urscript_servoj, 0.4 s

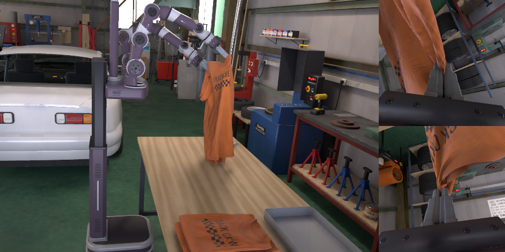R joints 5 6 3 102 0 17 0, 576 -233 1515, 78 -7 -63, 9 100 0, 3. L joints -22 -17 69 69 34 4 -72, 555 -22 1406, 76 -35 -55, 63 59 50, 7. Torso joints 991. Base. Camera -106 -2235 1654, 23 93 -27, 97 -22 7
servoj([0.0838, 0.1127, 0.0507, 1.7836, -0.0063, 0.3006, 0.0068]) # right
rq_move(246) # right
servoj([-0.3885, -0.2981, 1.1987, 1.2006, 0.5977, 0.0639, -1.2614]) # left
rq_move(236) # left
set_torso([0.991])
set_base([0.000, 0.000, 0.0000])

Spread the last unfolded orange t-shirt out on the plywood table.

servoj([0.0890, 0.0366, 0.2289, 1.6905, -0.0090, 0.3302, 0.0095]) # right
rq_move(241) # right
servoj([-0.3562, -0.0404, 0.4937, 1.6533, 0.2478, 0.0567, -1.1407]) # left
rq_move(242) # left
set_torso([0.988])
